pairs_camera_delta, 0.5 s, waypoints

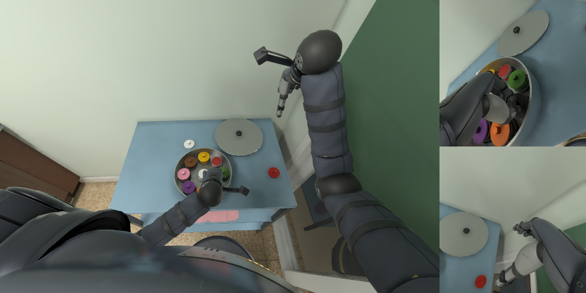R 193 -145 523, 0 57 82, 27 -79 55, 96, tips 15 -12 123, 21 106 124, 4 106 125, -13 107 122, -28 104 102. L -8 161 697, 1 57 82, 0 82 -57, 2, tips 15 -34 124, 16 -58 125, 7 -45 63, -10 -43 55, -22 -42 50. Base. Camera 719, 0 -57 -82

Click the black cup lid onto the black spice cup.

R: position x=+0 y=-1 z=+3 rotation rx=-0.1 ry=+0.0 rz=+0.0 | L: position x=-2 y=+9 z=+13 rotation rx=-0.6 ry=-0.5 rz=-0.2 grip=+12 thumb thumb_x=+1 thumb_y=+10 thumb_z=+0 index index_x=-1 index_y=-11 index_z=+0 middle middle_x=+0 middle_y=+1 middle_z=+5 ring ring_x=+0 ring_y=+2 ring_z=+4 little little_x=+1 little_y=+2 little_z=+2 | base forward=+0 left=+0 turn_left=+0.0
